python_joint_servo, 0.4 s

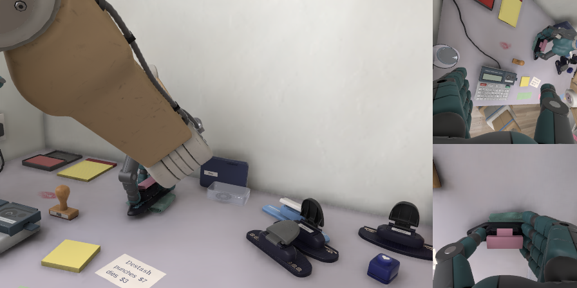R joints 30 42 75 -143 107 -136, 537 -507 44, -4 -5 -100, 69 -72 1, 77, tips 0 -55 180, 43 48 184, 14 48 184, -14 48 184, -43 48 184. L joints 74 -6 56 38 -115 106, 598 -119 270, -15 -40 -90, -40 -81 42, 156, tips 0 97 180, 43 -93 183, 14 -93 183, -14 -93 183, -43 -93 183. Torso joints 472. Camera -293 -282 426, 86 -43 -29, -43 -90 7
right.servo_j([0.517, 0.731, 1.308, -2.504, 1.865, -2.379])
right.gripper.move(0.077)
right.move_thumb(0.000, -0.055, 0.180)
right.move_index(0.043, 0.048, 0.184)
right.move_middle(0.014, 0.048, 0.184)
right.move_ring(-0.014, 0.048, 0.184)
right.move_little(-0.043, 0.048, 0.184)
left.servo_j([1.284, -0.099, 0.971, 0.670, -2.008, 1.844])
left.gripper.move(0.156)
left.move_thumb(0.000, 0.097, 0.180)
left.move_index(0.043, -0.093, 0.183)
left.move_middle(0.014, -0.093, 0.183)
left.move_ring(-0.014, -0.093, 0.183)
left.move_little(-0.043, -0.093, 0.183)
torso.move(0.472)

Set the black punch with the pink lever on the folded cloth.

right.servo_j([0.514, 0.727, 1.304, -2.508, 1.857, -2.382])
right.gripper.move(0.063)
right.move_thumb(0.000, -0.032, 0.177)
right.move_index(0.043, 0.038, 0.183)
right.move_middle(0.014, 0.038, 0.183)
right.move_ring(-0.014, 0.038, 0.183)
right.move_little(-0.043, 0.038, 0.183)
left.servo_j([1.287, -0.099, 0.965, 0.670, -2.006, 1.842])
